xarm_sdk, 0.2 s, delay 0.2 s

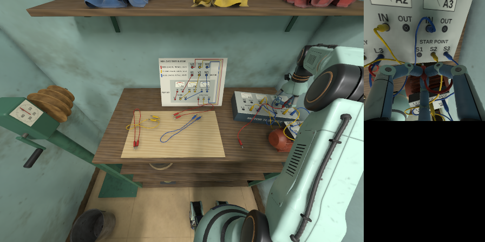R 508 -351 1051, -11 -17 -98, -60 -78 20, 7, tips 0 -12 132, 10 4 132, -9 6 132. Base. Camera 47 209 1521, 60 -1 -80, -1 -100 0
arm.set_servo_cartesian([507.8, -350.9, 1050.6, 168.3, -1.0, -37.2])
arm.set_gripper_position(40)
arm.move_thumb(0.0, -12.5, 132.3)
arm.move_index(9.6, 4.3, 131.9)
arm.move_middle(-9.5, 5.6, 132.0)
base.move(0.0, 0.0, 0.0)

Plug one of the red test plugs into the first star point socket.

arm.set_servo_cartesian([496.0, -351.3, 1078.0, 171.1, -1.0, -63.3])
arm.set_gripper_position(0)
arm.move_thumb(0.0, -0.4, 122.8)
arm.move_index(-4.9, -2.2, 120.9)
arm.move_middle(5.1, -1.9, 120.5)
base.move(0.1, 0.0, 0.0)
